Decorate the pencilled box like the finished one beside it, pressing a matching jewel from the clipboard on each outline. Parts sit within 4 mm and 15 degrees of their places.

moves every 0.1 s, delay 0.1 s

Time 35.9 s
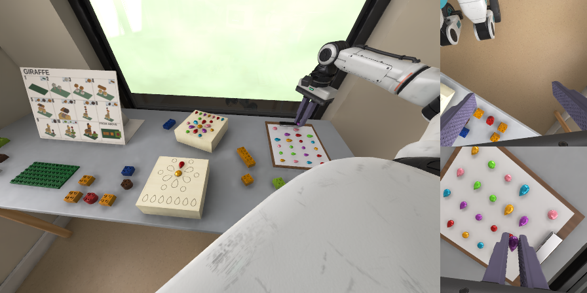C546 R584596378501600501452499588016e614533309 L402545239500600500421500439128e386508173 E463546

R447489472498457501500
R446491472499457501500
R446492472499457500500
R447493472499457500500
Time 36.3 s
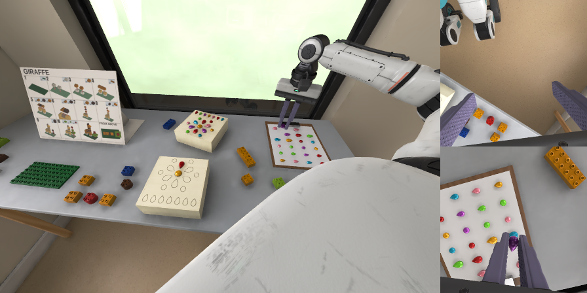C546 R561592366500600501409500541016e613533311 L402545239500600500421500439128e386508173 E463546

R447494473499458500500
R447496472499458501500e479502521 Le500500501
R446496472499458501500e475500524
R447496473500458500500e471500526
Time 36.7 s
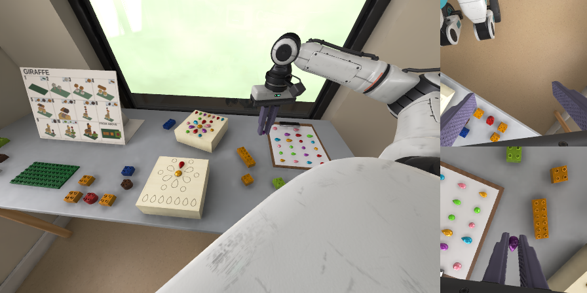C546 R538589354500600500403500477016e605536319 L402545239500600500421500439128e386508173 E463546

R447498472500458500500
R447499472499458501500
R447500472499458501500
R447500473500458500500
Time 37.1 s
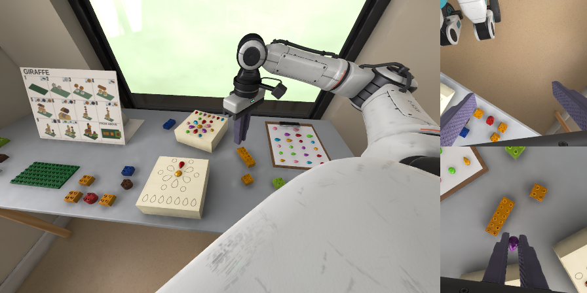C546 R515588341500600500436500423016e590536330 L402545239500600500421500439128e385508173 E463546

R447501473500458500500
R447503473500458501500e449499515
R448505473500458501500
R452507475500461501500
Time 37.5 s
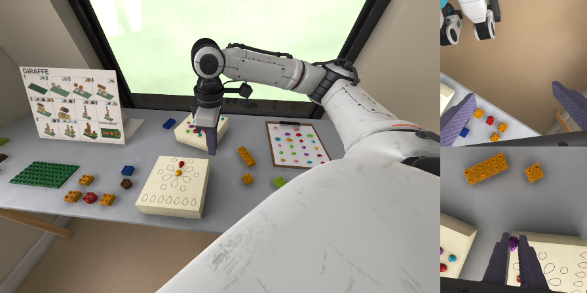C546 R492588329501600500495500400016e567536338 L402544239500600500421500439128e386508173 E463546

R460509479500466501500
R473510486500475501500
R485510493500484501500
R494507497
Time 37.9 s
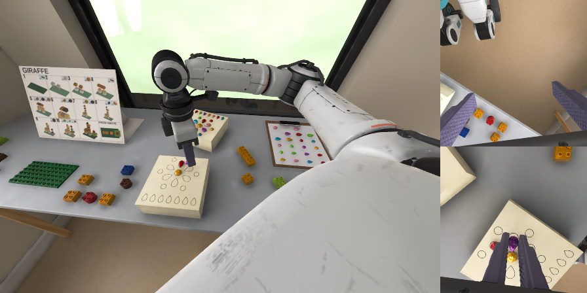C546 R477592321500600500539500408016e549538340 L402544239500600500421500439128e386508173 E463546

R499502499500498500500
hold
hold
R501507501
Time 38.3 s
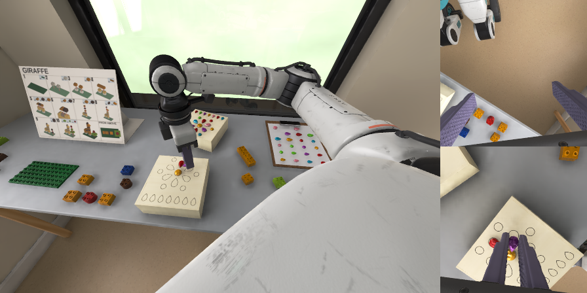C546 R476593321500600500543500410016e547538340 L402544239500600500421500439128e386508173 E463546

R501513501
R500514501
R500511501
R500508500
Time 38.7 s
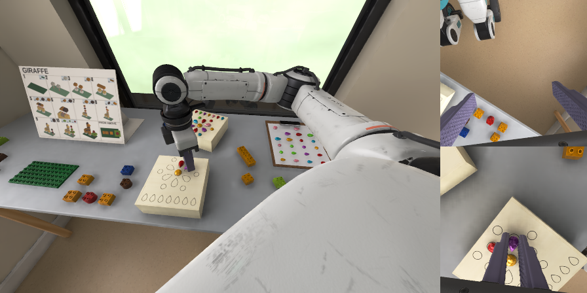C546 R476598321500600500543500410016e548540340 L402544239500600500421500439128e386508173 E463546

R500505500
R500503500
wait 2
R500503500500501500510
R500503500500501500507
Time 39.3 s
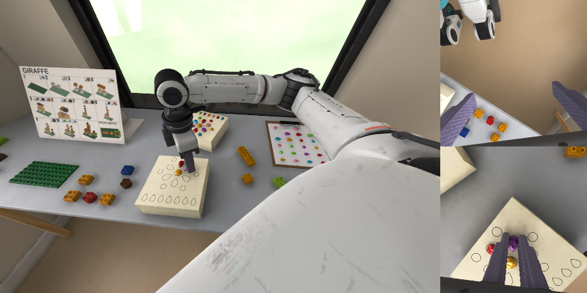C546 R476599321500600500543500410016e548542340 L402544239500600500421500439128e386508173 E463546

hold
hold
hold
R500501500500500500500
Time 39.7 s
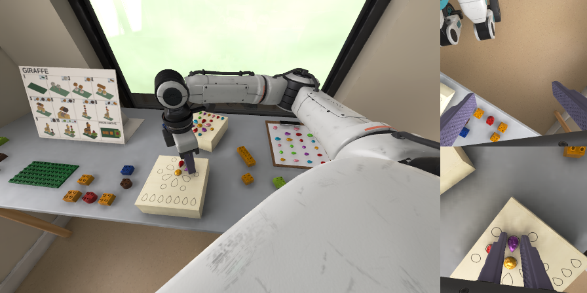C546 R476599321500600500542500409023e548542340 L402544239500600500421500439128e386508173 E463546

R500497500
R500490500
R507481505
R520474512
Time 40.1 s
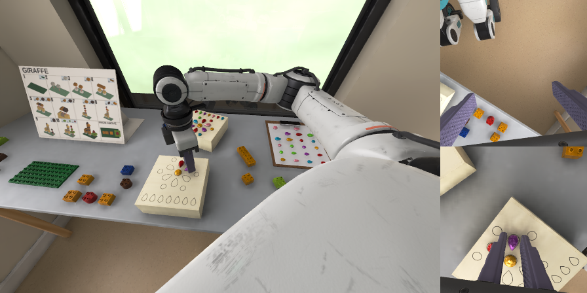C546 R476596321500600500543500410023e548541340 L402544239500600500421500439128e386508173 E463546

R535476520500501500500
R547484527500502500500
R554493531500505500500
R556499532500508499500
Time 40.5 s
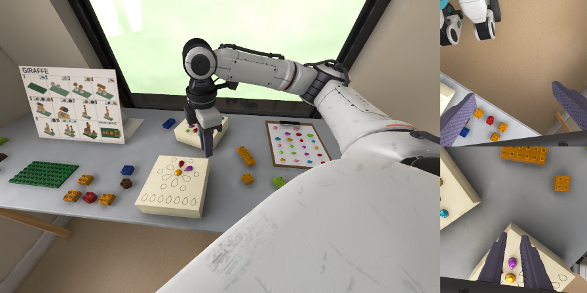C546 R493588331499600500540500408023e563537339 L402544239500600500421500439128e386508173 E463546

R555502531500510499500e555497482
R555504531500511500500
R555507532500511500500
R555509532500511499500
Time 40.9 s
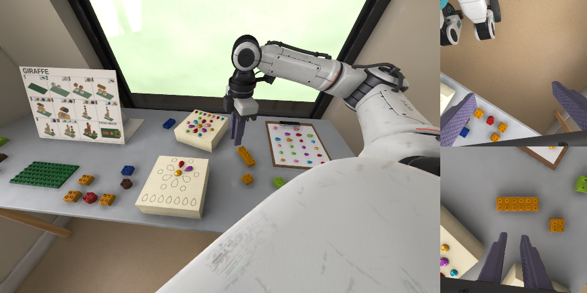C546 R517589345499600500526500403023e587537331 L402544239500600500421500439128e386508173 E463546

R554510532500511499500
R554512532500511499500
R554514531500511499500
R554516531501511500500
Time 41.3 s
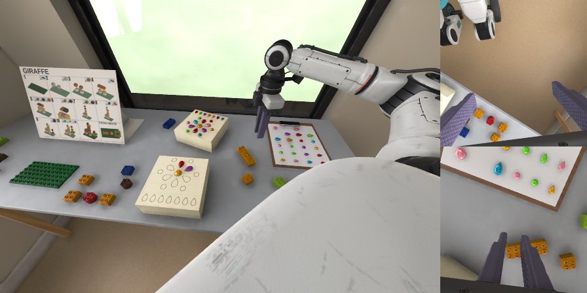C546 R541594359500600499509499400023e603536321 L402544239500600500421500439128e386508173 E463546

R550518529501511500500
R545521526501510499500
R534521520500508499500
R520517511500505500500
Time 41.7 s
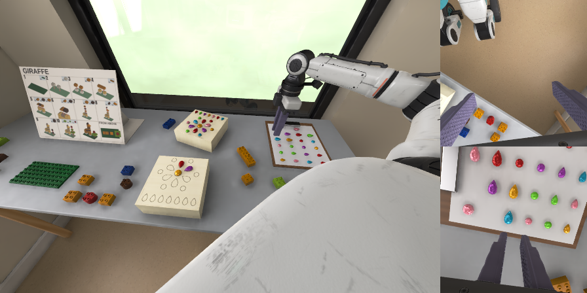C546 R562603371500600499494499400023e610535314 L402544239500600500421500439128e386508173 E463546

R508512505501503500500
hold
hold
hold
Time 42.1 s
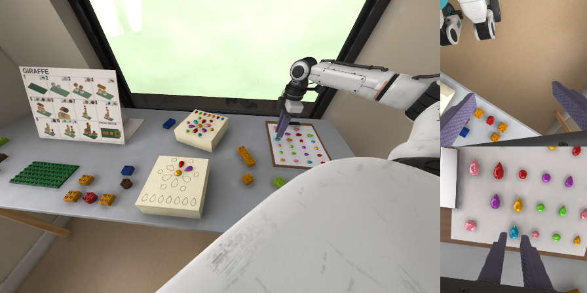C546 R565607373500600500490500401023e610535313 L402544239500600500421500439128e386508173 E463546

hold
R499508500
R499517500
R500518500
R500514500
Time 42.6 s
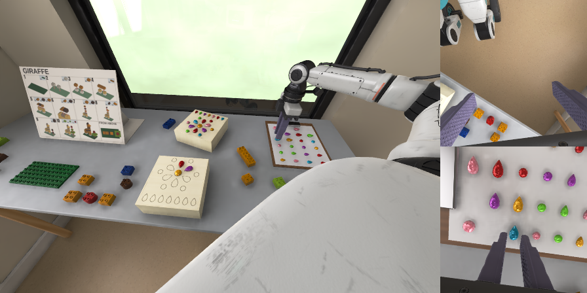C546 R565610373500600500490500401023e610536314 L402544239500600500421500439128e386508173 E463546

R500508500
hold
hold
R500500500500500500477
